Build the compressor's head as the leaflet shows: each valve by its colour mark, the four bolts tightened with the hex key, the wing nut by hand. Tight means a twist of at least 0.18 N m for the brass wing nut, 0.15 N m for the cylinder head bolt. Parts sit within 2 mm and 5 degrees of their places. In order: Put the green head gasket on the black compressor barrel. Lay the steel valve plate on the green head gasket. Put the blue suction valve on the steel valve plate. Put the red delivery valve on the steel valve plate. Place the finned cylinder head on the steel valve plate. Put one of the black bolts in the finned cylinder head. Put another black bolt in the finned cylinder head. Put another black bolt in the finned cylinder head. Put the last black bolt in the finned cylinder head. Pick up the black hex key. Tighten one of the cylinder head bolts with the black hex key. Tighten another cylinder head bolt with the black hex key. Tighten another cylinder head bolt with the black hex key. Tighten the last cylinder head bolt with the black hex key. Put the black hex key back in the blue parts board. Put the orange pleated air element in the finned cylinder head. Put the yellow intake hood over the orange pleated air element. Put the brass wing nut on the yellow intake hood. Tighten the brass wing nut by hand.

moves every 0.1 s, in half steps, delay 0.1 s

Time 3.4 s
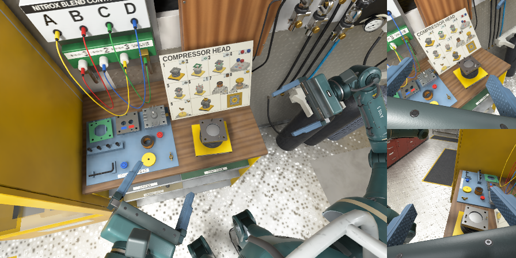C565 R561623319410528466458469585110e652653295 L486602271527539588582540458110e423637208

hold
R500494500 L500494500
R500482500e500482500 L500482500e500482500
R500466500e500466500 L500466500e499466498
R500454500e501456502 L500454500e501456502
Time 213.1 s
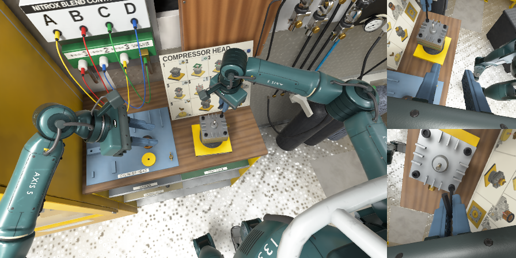C565 R526655342501600501440500580005e597606318 L474621303569570518524501403034e417607225

R500500500500608500500
R500500500499606498500
R500500500499606498500
R500500500500606500500
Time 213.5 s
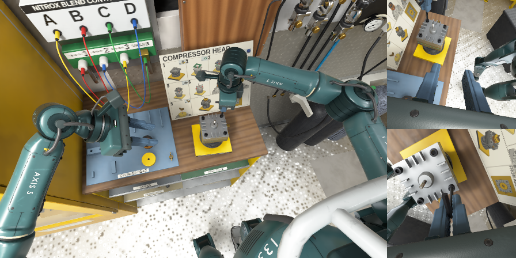C565 R526655342501600499518500598005e596606318 L474621303569570518524501403034e417607225

R500500500500606500500
R500500500500606500500
R502500499500606500500
R502500499500606500500e504510500
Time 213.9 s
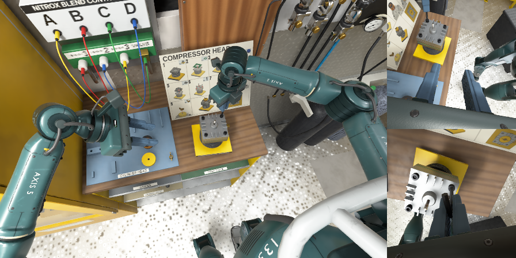C565 R526655342501600498584500555005e596607318 L474621303569570518524501403034e417607225

R500500500500606500500
R500500500500500500500 L500500500
hold
hold
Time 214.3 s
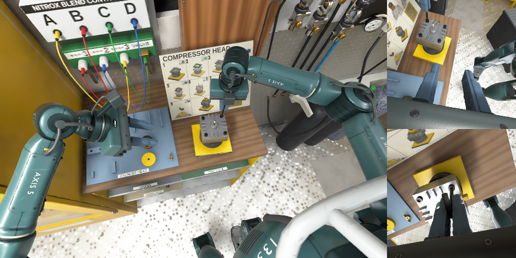C565 R526655342500600499600501510005e597608319 L474621303569570518524501403034e417607226

hold
hold
hold
R500500500500508500500
R500500500500542500500
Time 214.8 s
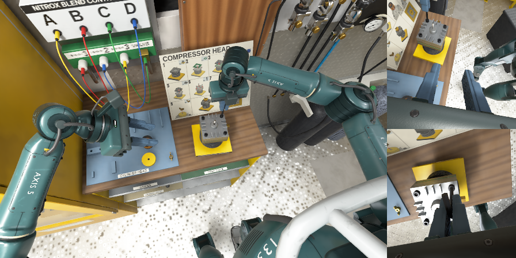C565 R526655342500600499599501517005e597608319 L474621303569570518524501403034e417607226

R500498500500580500500
R500498500500596500500
R502498499500600500500
R502498499500600500500
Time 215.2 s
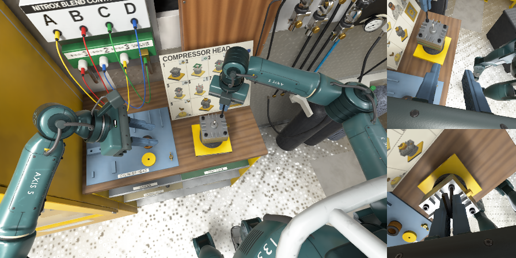C565 R527655342499600499591500458005e597608319 L474621303569570518524501403034e417607226

R502498499500600500500
R502498499500600500500
R502500499500594500500
R501500502500558500500
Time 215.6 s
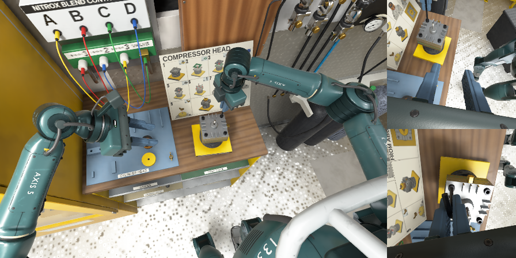C565 R527655342498600500537501407005e598609319 L474621303569570518524501403034e417607225

hold
hold
R500500500502500499500
hold
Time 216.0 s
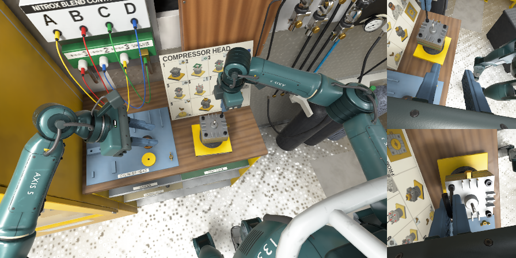C565 R527655342498600500521500402005e599609319 L474621303569570518524501403034e417607225

hold
R501492502
R501488502500492500500
R501488502500454500500
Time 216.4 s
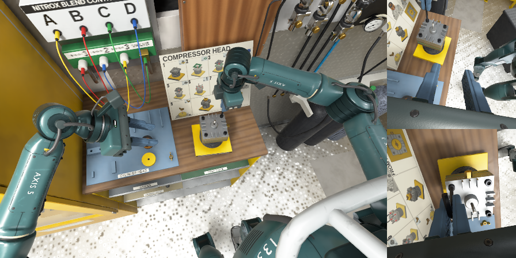C565 R527654342498600500522500402005e599609319 L474621303569570518524501403034e417607226

R500496500500414500500
R498500501500398500500
R498500501500396500500
R497500499500394500500
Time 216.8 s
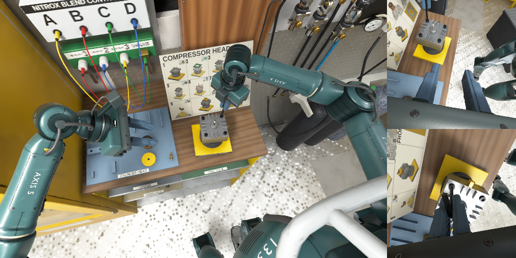C565 R527653343499600499576500434005e598608319 L474621303569570518524501403034e417607226

R499500498500394500500
R500500500500394500500
R498500501500394500500
R497500499500394500500
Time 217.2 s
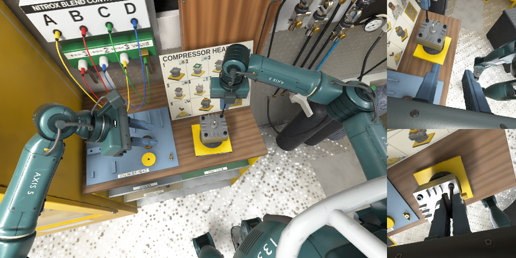C565 R527653343500600498599500510005e597607319 L474621303569570518524501403034e417607226

R499500498501394502500
R499500498501392502500
R499500498500394500500
R499500498499394498500
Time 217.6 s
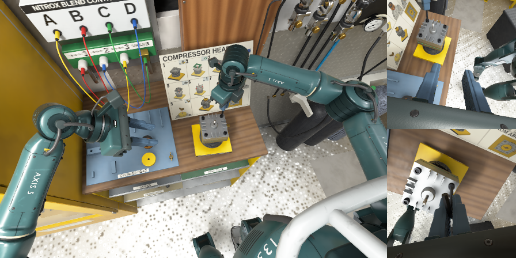C565 R526654342500600499561500579005e597607318 L474621303569570518524501403034e417607225

R500500500500394500500
R500500500498394501500
R502500499500394500500
R501500497500394500500
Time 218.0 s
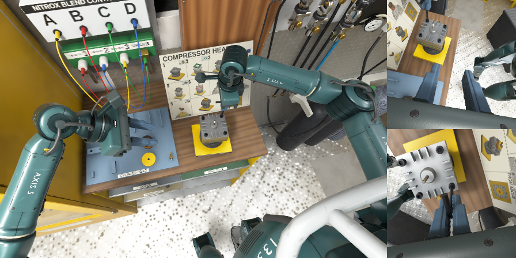C565 R526654342501600499484501599005e596606318 L474621303569570518524501403034e417607225

R502500499500394500500
R500500500500394500500
R500500500500394500500
R502500499500392500500
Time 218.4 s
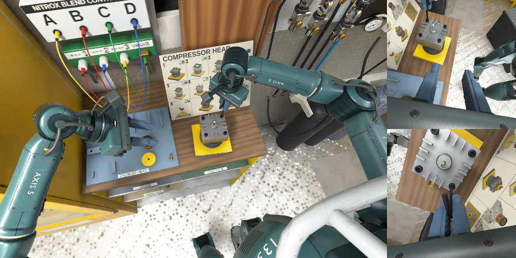C565 R526654342501600501417500556005e597606318 L474621303569570518524501403034e417607226

R502500499500392500500
R503500501499394498500
R501500502499394498500
R500500500500394500500
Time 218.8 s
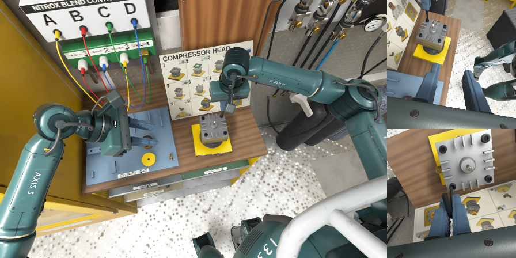C565 R527654342501600502402501478005e598606319 L474621303569570518524501403034e417607226

R500500500500402500500
R501500502500440500500
R500500500500478500500
hold
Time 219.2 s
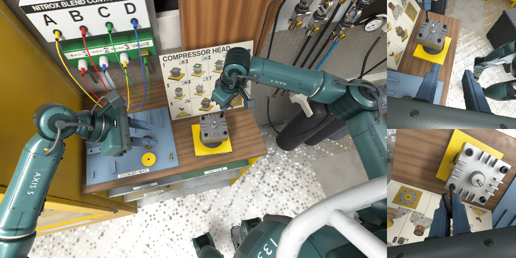C565 R527654342499600502430501428005e598606319 L474621303569570518524501403034e417607226

hold
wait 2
R498502501
R498506501
R500508500
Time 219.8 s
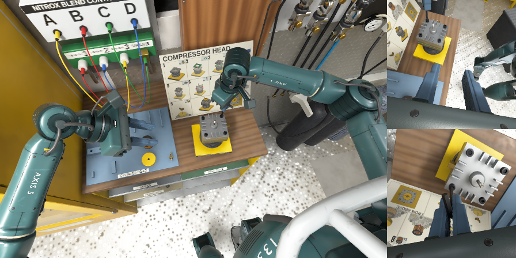C565 R527654342499600502431501428005e598606319 L474621303569570518524501403034e417607226

R502506499
R502502499500506500500
R500500500500536500500
R500500500499570498500
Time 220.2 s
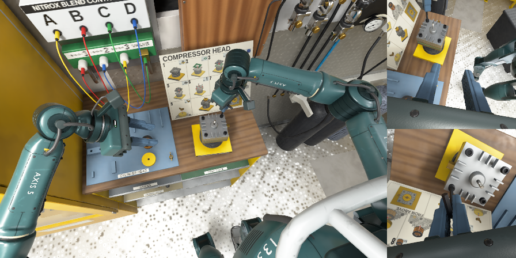C565 R527655342499600502427500432005e599606319 L474621303569570518524501403034e417607225

R500500500499584498500
R499500498500584500500
R501500497500584500500
R499500498500586500500
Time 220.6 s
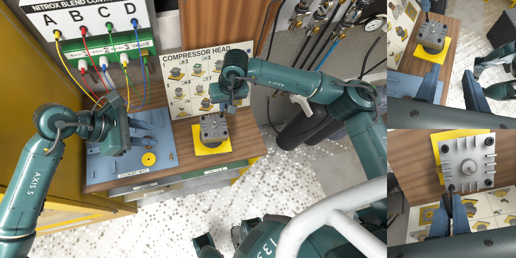C565 R526655342500600502401501488005e598606319 L474621303569570518524501403034e417607225

R499500498500584500500
R499500498500580500500
R500500500498560501500
R500500500498540501500
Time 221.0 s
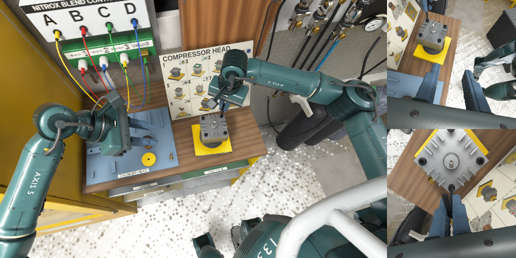C565 R526655342501600502412500547005e597606319 L474621303569570518524501403034e417607226

R501500497500530500500
R499500498500528500500
R499500498497528499500
R499500498497528499500
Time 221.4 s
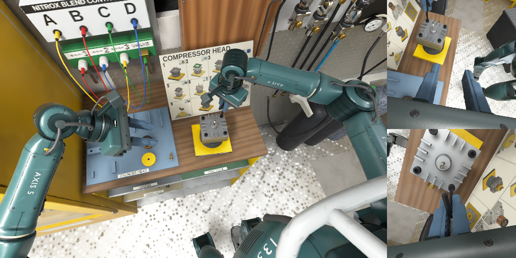C565 R526655342501600501426500567005e597607319 L474621303569570518524501403034e417607226

R499500498500528500500
R499500498500528500500
R499500498500528500500
R499500498498528501500
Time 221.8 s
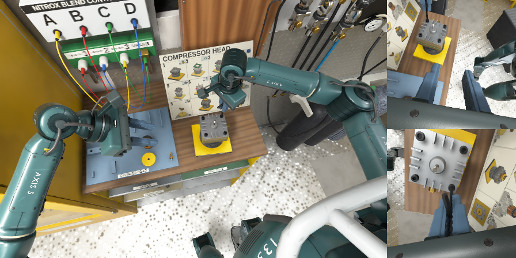C565 R526655342502600501442500582005e597607318 L474621303569570518524501403034e417607226

R499500498498528501500
R499500498498528501500
R499500498500528500500
R499500498500528500500
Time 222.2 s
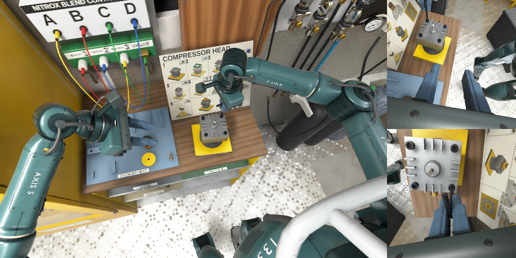C565 R526655342502600500462500592005e596607318 L474621303569570518524501403034e417607226

R499500498498528501500
R500500500498528501500
R499500498498528501500
R499500498498528501500
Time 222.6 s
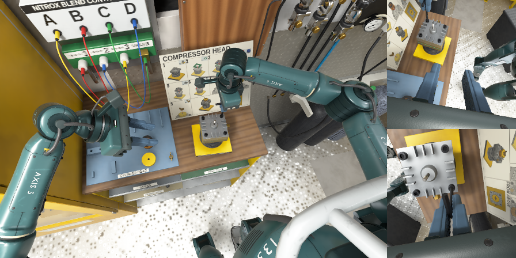C565 R526655342502600500483500598005e596607318 L474621303569570518524501403034e417607226

R499500498498528501500
R499500498500528500500
R499500498500528500500
R500500500498528501500
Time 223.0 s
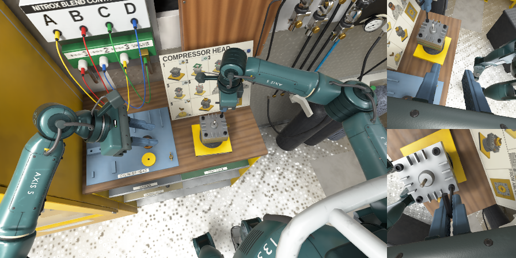C565 R526655342502600500504500600005e596607318 L474621303569570518524501403034e417607226

R500500500498528501500
R499500498498528501500
R499500498500528500500
R499500498500530500500
